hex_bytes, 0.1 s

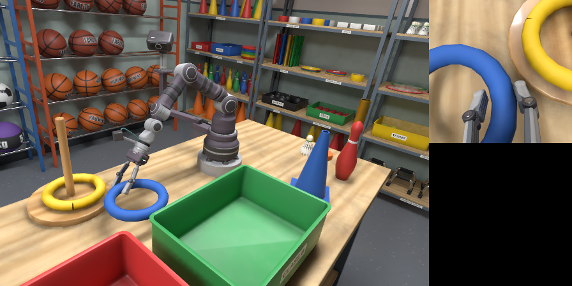R -220 455 657, -37 77 -52, -82 0 57, 32. Camera 532, 4 42 91, 100 -9 0

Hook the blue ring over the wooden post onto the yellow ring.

9047B779281B8007DAFFF
